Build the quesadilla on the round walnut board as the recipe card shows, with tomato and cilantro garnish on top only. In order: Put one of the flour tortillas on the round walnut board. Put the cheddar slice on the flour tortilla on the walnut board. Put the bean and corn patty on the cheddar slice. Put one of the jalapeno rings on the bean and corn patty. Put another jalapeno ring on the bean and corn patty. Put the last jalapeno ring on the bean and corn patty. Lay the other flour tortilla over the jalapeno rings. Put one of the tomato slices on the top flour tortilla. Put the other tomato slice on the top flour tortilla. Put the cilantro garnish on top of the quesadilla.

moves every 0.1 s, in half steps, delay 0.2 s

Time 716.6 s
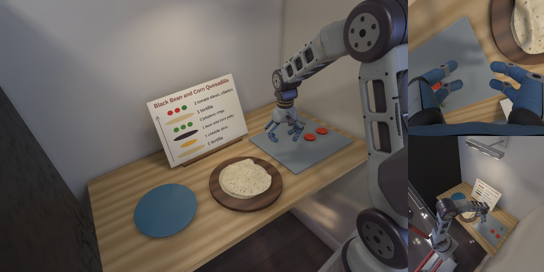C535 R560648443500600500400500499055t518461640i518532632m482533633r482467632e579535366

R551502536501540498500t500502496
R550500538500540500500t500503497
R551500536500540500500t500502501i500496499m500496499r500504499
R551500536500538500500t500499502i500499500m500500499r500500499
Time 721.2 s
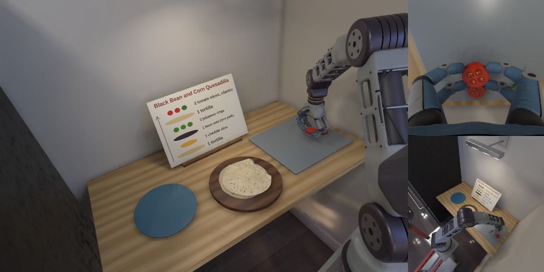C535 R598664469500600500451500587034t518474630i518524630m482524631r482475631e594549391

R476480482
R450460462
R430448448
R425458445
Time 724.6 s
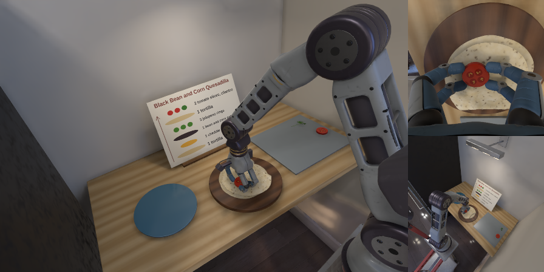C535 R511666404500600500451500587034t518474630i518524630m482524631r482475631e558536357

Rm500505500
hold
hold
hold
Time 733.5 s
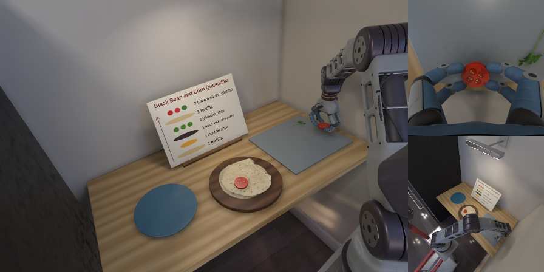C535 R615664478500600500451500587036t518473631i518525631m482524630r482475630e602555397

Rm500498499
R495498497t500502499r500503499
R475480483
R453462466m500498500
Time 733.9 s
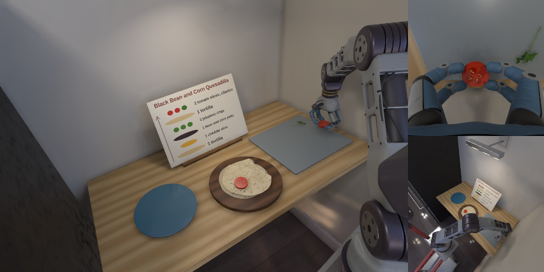C535 R615663478500600500451500587035t518474631i518524631m482524630r482475630e602555397

R436454451
R430460446
R421472441i500497499
R416484438
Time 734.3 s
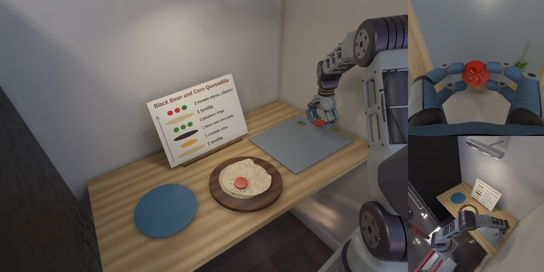C535 R605656470500600500451500587034t518475630i518524631m482523630r482476630e596546388

R411494435
R411498435
R410500432
R410500432
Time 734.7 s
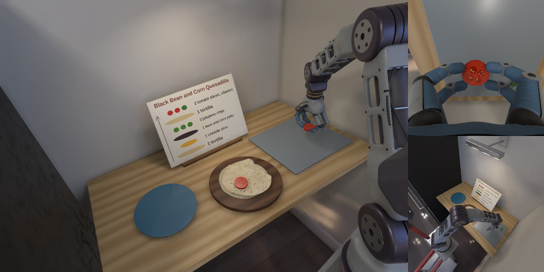C535 R590653459501600500451500587034t518475630i518524631m482523630r482476630e590541380

R410498432m500498499
R409498434
R410500432
R409500434t500502500
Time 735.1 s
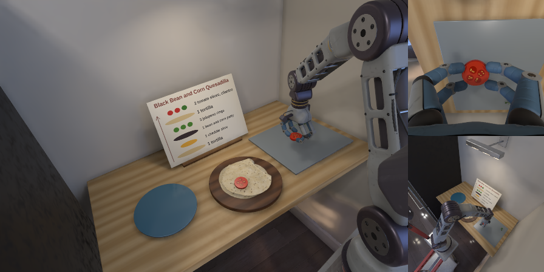C535 R572654446501600500451500587034t518475630i518524631m482523630r482476630e583536370

R412500433
R410500432
R410500432i500497499m500498500
R409500434
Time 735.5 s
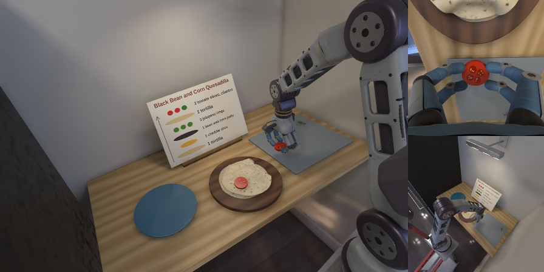C535 R551654430501600500451500587033t518475631i518524631m482523630r482476630e576533360

R411500435
R416504438r500503500
R432518447
R450534462i500497499
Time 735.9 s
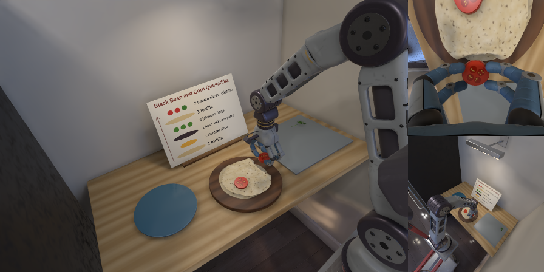C535 R535654419501600500451500587033t518475631i518524631m482523631r482476630e572532356

R471546479m500497499
R487550490
R498542496t500502499
R500526500i500497499
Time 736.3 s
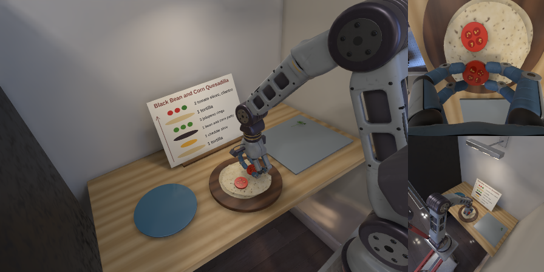C535 R524659411501600500451500587032t518475631i518523631m482523631r482477631e566533356

R500512500
hold
hold
hold
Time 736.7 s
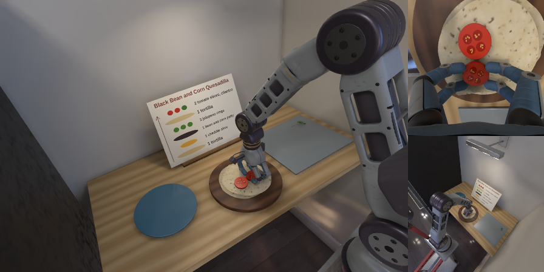C535 R523666410500600500451500587032t518476630i518523631m482523631r482477631e563535359

Rt500501500i500498499m500498499r500502499
Rt500498500i500501500m500502500r500498500
Rt500495500i500505500m500506500r500495500
Rt500495500i500506500m500507500r500494500
Rt500496500i500506500m500506500r500494500
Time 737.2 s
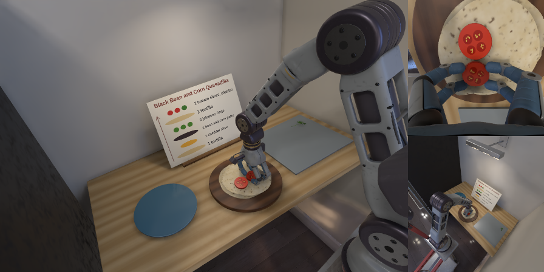C535 R523666410500600500451500587034t518474631i518524631m482524631r482475631e563535359

Rt500498500i500503500m500503500r500497500
hold
hold
hold
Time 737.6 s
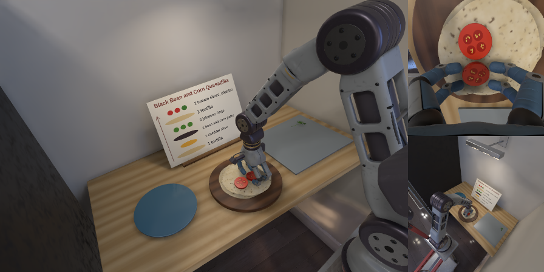C535 R523666410500600500451500587045t518470630i518530631m482530631r482470631e563535359

R499498502
R499488502
R500472500
R506450506
R514432520
R532438544
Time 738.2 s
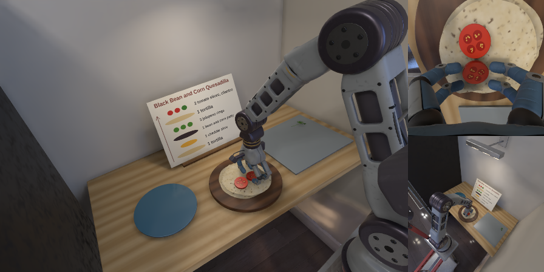C535 R523662410500600500451500587045t518469630i518530631m482530631r482470631e566534356

R552464569
R569490588
R573500593
R572502595
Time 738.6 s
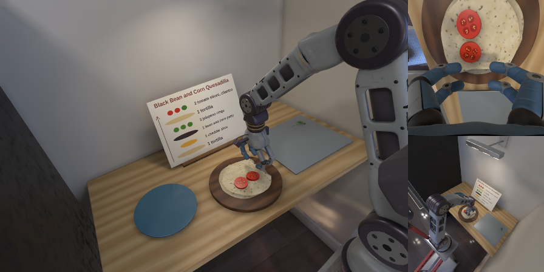C535 R531652420500600500451500587045t518470630i518530631m482530631r482470631e571533358

R572500595
R574500596
R575500594
R572502595
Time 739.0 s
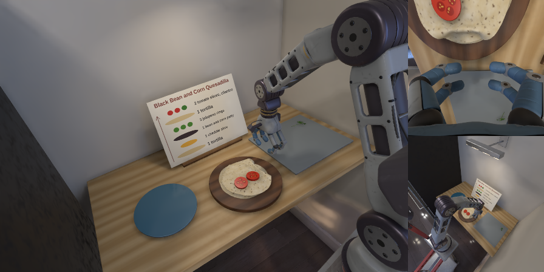C535 R544652437500600500451500587045t518470630i518530631m482530631r482470631e573535366

R572502595
R572502595
R573500593
R573500593
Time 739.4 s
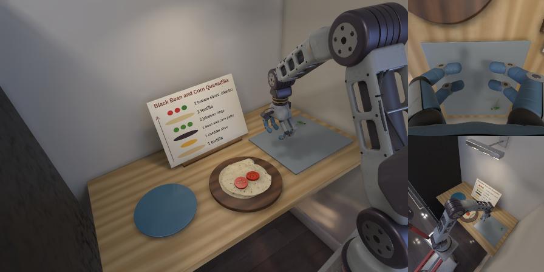C535 R560652456500600499451500587045t518470630i518530631m482530631r482470631e578541378

R572500595
R572504595
R572510595
R567520585
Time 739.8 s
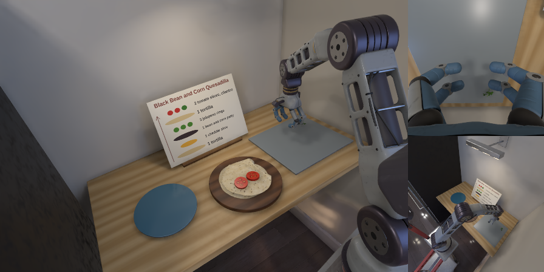C535 R577652478500600500451500587045t518470630i518530631m482530631r482470631e585552395

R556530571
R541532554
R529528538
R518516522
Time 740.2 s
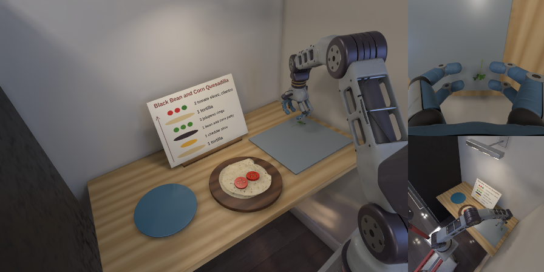C535 R589656494500600499451500587045t518470630i518530631m482530631r482470631e590564407

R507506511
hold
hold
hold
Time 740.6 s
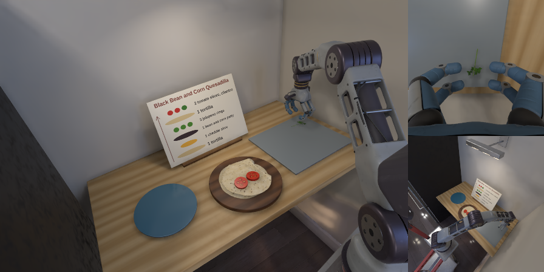C535 R593659498500600500451500587045t518470630i518530631m482530631r482470631e591567409

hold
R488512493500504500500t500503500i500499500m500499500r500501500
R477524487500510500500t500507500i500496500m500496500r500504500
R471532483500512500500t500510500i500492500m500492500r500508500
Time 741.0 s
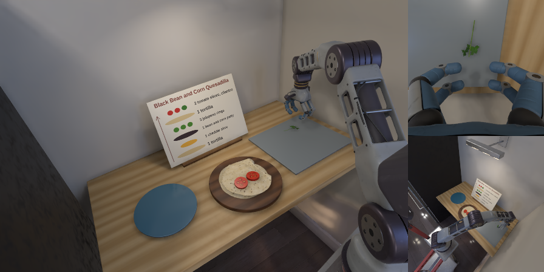C535 R593659498500600500452500588045t518470630i518530631m482530631r482470631e591566409

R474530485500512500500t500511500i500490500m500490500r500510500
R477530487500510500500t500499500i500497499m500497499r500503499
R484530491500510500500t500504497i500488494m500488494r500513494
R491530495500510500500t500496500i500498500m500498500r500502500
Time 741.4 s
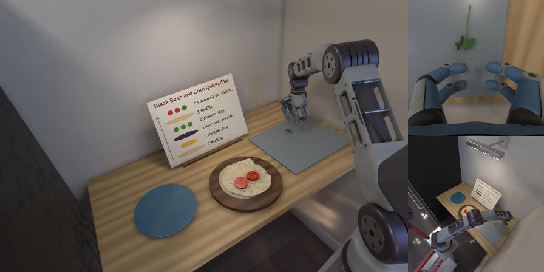C535 R588664495500600500458500591028t518480630i518523631m482523631r482476631e589566409

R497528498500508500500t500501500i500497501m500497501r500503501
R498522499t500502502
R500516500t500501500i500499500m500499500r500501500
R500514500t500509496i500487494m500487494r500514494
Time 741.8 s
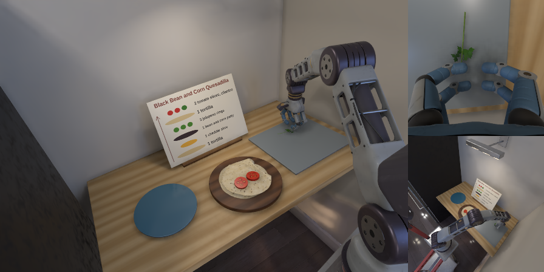C535 R586671494500600500464500593023t518479630i518518629m482518629r482482630e588567410

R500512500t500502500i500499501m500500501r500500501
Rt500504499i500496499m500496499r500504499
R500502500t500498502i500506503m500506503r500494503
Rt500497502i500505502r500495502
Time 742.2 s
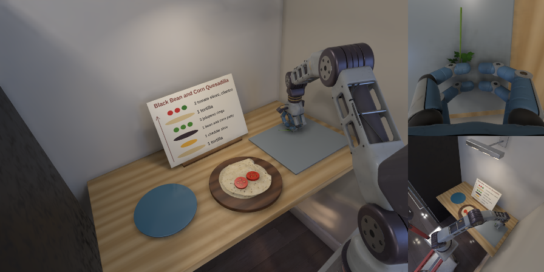C535 R585674494500600500464500593010t518485628i518511627m482511627r482489628e587568410

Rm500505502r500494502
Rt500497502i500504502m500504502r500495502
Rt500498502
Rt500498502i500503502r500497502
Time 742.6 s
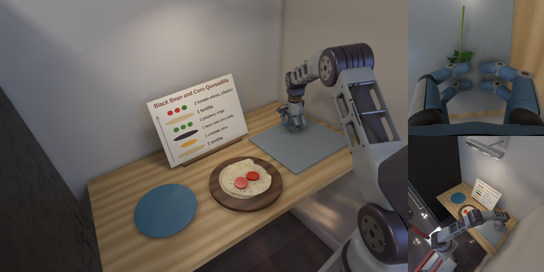C535 R585673494500600500464500593016t518484630i518516630m482516630r482484630e587568410

R501502498t500497502i500504502m500503502r500496502
R499486497t500493501i500508501m500507501r500493501
R495464497t500488503i500512501m500511501r500488501
R477448487t500489500i500511500m500511500r500489500
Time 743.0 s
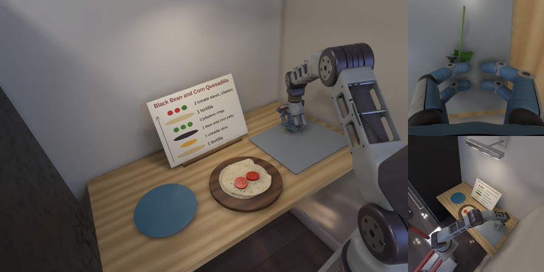C535 R585673494500600500464500593019t518483631i518517631m482518631r482482631e588568410

R458446476i500507499m500508499r500493499
R446458469i500503499m500503499
R448468470t500500499r500500499
R458478476
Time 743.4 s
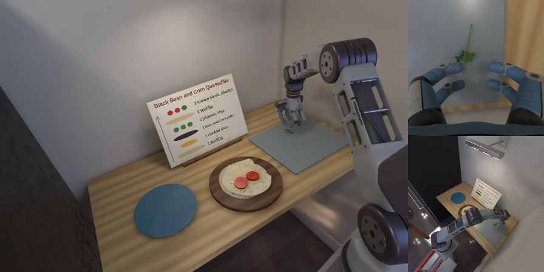C535 R581665492500600500464500593043t518470632i518529631m482529631r482470631e586563406

R472484484
R486492492
hold
hold
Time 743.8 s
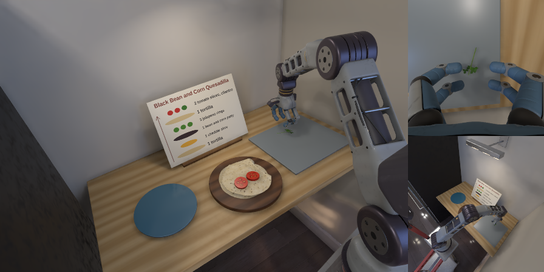C535 R572659486501600500464500593044t518470631i518530631m482530631r482470631e581558401

hold
R490514497500510500500t500504500i500497500m500497500r500503500
R480526491500518500500t500508500i500493500m500493500r500507500
R474534489500522500500t500510500i500490500m500490500r500510500
R476532489500524500500
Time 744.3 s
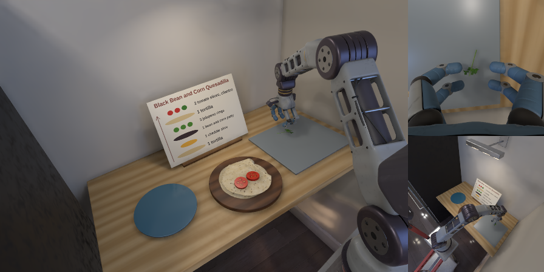C535 R571661486500600500468500595041t518472631i518529631m482529631r482471631e580559401

R483532493500524500500t500502498i500492497m500492497r500507497
R489530496500522500500t500495500i500499500m500499500r500501500
R495528497500520500500t500498500i500497500m500497500r500503500
R497526498500516500500t500502500
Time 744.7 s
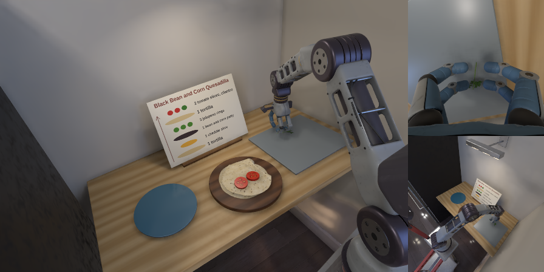C535 R567667484501600500482500598024t518480630i518520630m482520630r482480630e579560402

R500520500t500506500r500502501
R500516500t500506498i500492497m500492497r500508497
R500512500t500512494i500482490m500482490r500518490
R500510500t500501501i500501501m500501501r500499501
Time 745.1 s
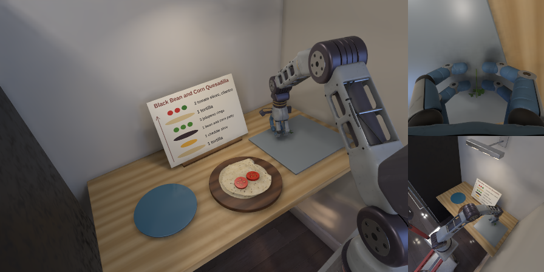C535 R566672484501600500493500600021t518480630i518517630m482517630r482483630e578562404

R500506500
Rm500510505
Rt500496502
Ri500503501m500504501r500497501
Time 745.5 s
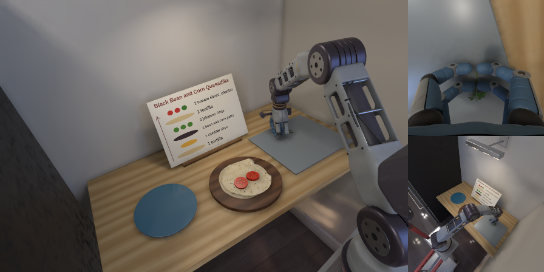C535 R566673484500600500493500600012t518486629i518514629m482513629r482486629e578562405

Rt500502501i500500501m500500501r500500501
Rt500506501i500496501m500496501r500504501
Rt500505501
R500504500t500504500i500495500m500495500r500505500
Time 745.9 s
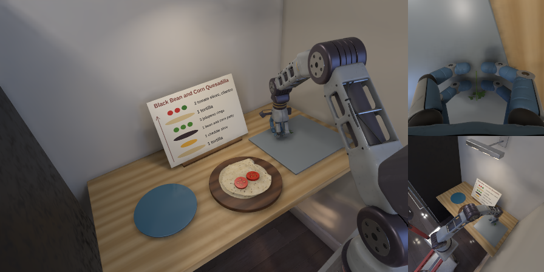C535 R566673484500600500493500600015t518485630i518516630m482516630r482484630e578562404

Rt500503500i500495500m500495500r500505500
Ri500495500m500495500r500505500
Rt500503500i500496500m500496500r500505500
Rt500503500i500496500m500496500r500505500
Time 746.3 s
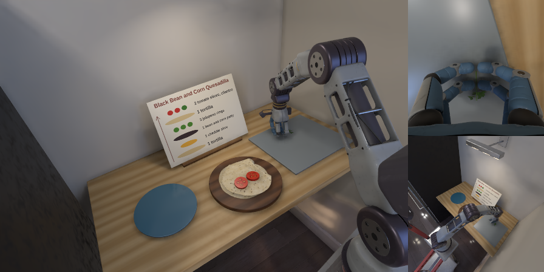C535 R566673484500600500493500600003t518491630i518510630m482510630r482490630e578562404

Rt500503501i500496501m500496501
Rt500499500i500499500m500499500r500501500
Rt500502499i500496498m500496498r500504498
Rt500503498i500494497m500494497r500506497
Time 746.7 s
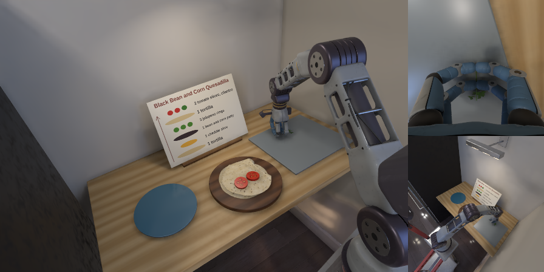C535 R566673484500600500493500600000t518493631i518506631m482507631r482494631e578562404

Rm500494497
Rr500506497
hold
hold
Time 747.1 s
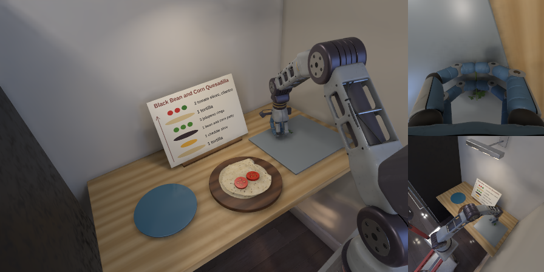C535 R566673484501600500493500600000t518493630i518505630m482507630r482494630e578562404

R500500500
R500496500
R500488500
R500482500
R500476500
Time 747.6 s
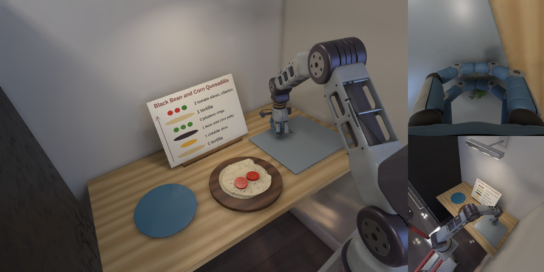C535 R566672484501600500493500600000t518493630i518505630m482507631r482494631e578562404

R500472500
R500464500
R500462500
R500474500
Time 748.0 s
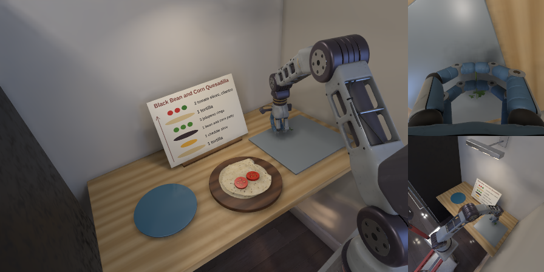C535 R566668484500600500493500600000t518493630i518505630m482507631r482494631e578560403

R500490500t500502499i500498498m500496498r500504498
hold
Rt500501499m500497498r500503498
R497498498500502500500
R480480482500508500500
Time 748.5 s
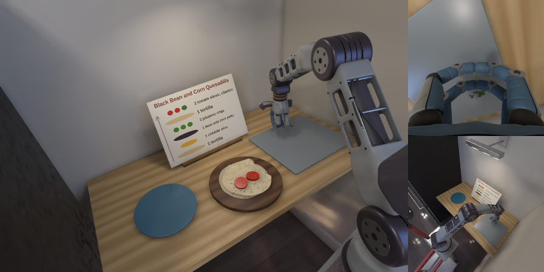C535 R566663484500600500493500600000t518493630i518506630m482507631r482494631e578558401

R461460464500514500500i500498499
R447452448500524500500
R441458443500534500500
R435468437500538500500m500498498r500502498
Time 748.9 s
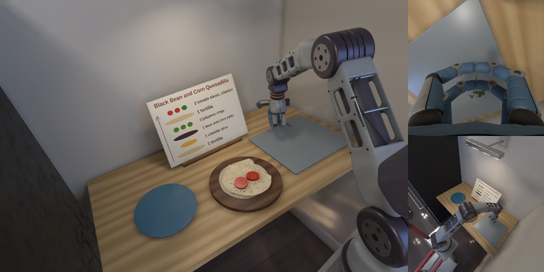C535 R561658479500600500500500600000t518493630i518506630m482507631r482494631e577555397

R428478433499538502500
R424490428499538502500
R422496427500540500500
R422500427500540500500m500498499
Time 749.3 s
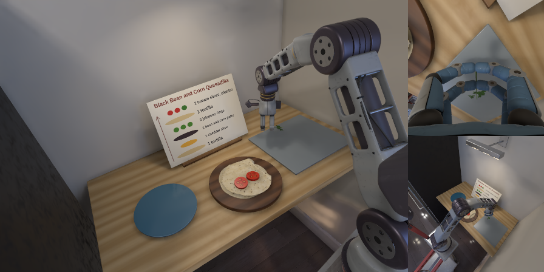C535 R545652464500600500529500596000t518493630i518506630m482507630r482494630e571546385

R422500427500538500500
R422500427499538502500
R421500425497538501500
R423500426497540501500
